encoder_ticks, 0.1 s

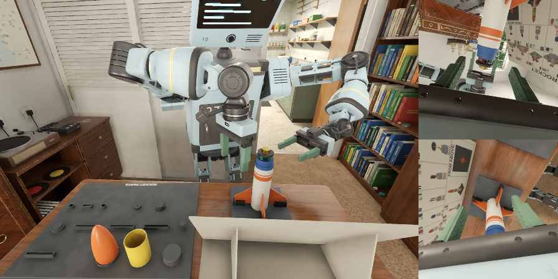R joints 128 24 -111 87 -65 82 132, 494 -112 239, 0 1 -100, -96 -27 -1, 78. L joints -53 132 38 112 49 35 -144, 452 100 205, 18 -97 -17, 98 19 0, 76. Torso joints 500. Base. Camera 910 -275 521, -87 20 -45, 23 97 -2
3509,2316,789,3043,1309,2979,3550,78,1443,3553,2475,3318,2605,2447,405,76,500,0,0,2048

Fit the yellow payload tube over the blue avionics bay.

3491,2392,769,3055,1274,2978,3467,78,1466,3536,2449,3319,2580,2466,427,76,500,0,0,2048
